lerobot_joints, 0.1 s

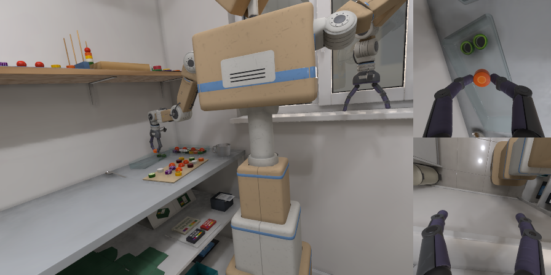R joints -31 128 14 138 -51 5 66, 248 -382 262, 0 0 -100, 0 100 0, 126, tips 0 -74 146, 0 74 147. L joints 13 30 69 62 8 -79 -3, 183 763 76, 9 24 -97, -22 -94 -25, 29, tips 0 23 146, 0 -23 146. Torso joints 692. Base. Camera -886 -244 381, 85 49 -18, 47 -87 -12
{"right_j1.pos": -31.5, "right_j2.pos": 128.1, "right_j3.pos": 14.1, "right_j4.pos": 138.5, "right_j5.pos": -51.2, "right_j6.pos": 5.3, "right_j7.pos": 65.8, "right_grip.pos": 100, "right_thumb_x.pos": 0.0, "right_thumb_y.pos": -74.4, "right_thumb_z.pos": 146.1, "right_index_x.pos": 0.0, "right_index_y.pos": 73.6, "right_index_z.pos": 146.7, "left_j1.pos": 13.2, "left_j2.pos": 29.6, "left_j3.pos": 69.0, "left_j4.pos": 62.0, "left_j5.pos": 8.1, "left_j6.pos": -79.1, "left_j7.pos": -3.4, "left_grip.pos": 23, "left_thumb_x.pos": 0.0, "left_thumb_y.pos": 22.6, "left_thumb_z.pos": 146.1, "left_index_x.pos": 0.0, "left_index_y.pos": -23.2, "left_index_z.pos": 146.3, "t1.pos": 691.9, "forward.pos": 0.0, "left.pos": 0.0, "turn_left.pos": 0.0}

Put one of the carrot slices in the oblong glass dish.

{"right_j1.pos": -31.4, "right_j2.pos": 128.2, "right_j3.pos": 14.0, "right_j4.pos": 138.6, "right_j5.pos": -51.3, "right_j6.pos": 5.2, "right_j7.pos": 65.9, "right_grip.pos": 100, "right_thumb_x.pos": 0.0, "right_thumb_y.pos": -74.4, "right_thumb_z.pos": 146.1, "right_index_x.pos": 0.0, "right_index_y.pos": 73.6, "right_index_z.pos": 146.8, "left_j1.pos": 16.6, "left_j2.pos": 35.8, "left_j3.pos": 67.5, "left_j4.pos": 49.6, "left_j5.pos": 2.8, "left_j6.pos": -70.9, "left_j7.pos": -7.2, "left_grip.pos": 12, "left_thumb_x.pos": 0.0, "left_thumb_y.pos": 18.0, "left_thumb_z.pos": 145.0, "left_index_x.pos": 0.0, "left_index_y.pos": -17.1, "left_index_z.pos": 144.7, "t1.pos": 692.0, "forward.pos": 0.2, "left.pos": 0.0, "turn_left.pos": 0.0}
